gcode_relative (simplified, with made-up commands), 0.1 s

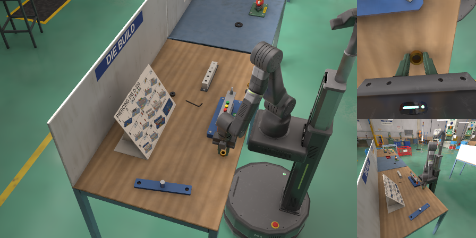R 275 251 16, 0 -1 -100, -100 0 0, 28. Base. Camera 82 1444 1493, 24 -65 -72, -95 -32 -2

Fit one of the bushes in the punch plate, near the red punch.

G91 G1 X1.2 Y-3.8 Z12.4 A0.0 B0.0 C0.0 S18.8
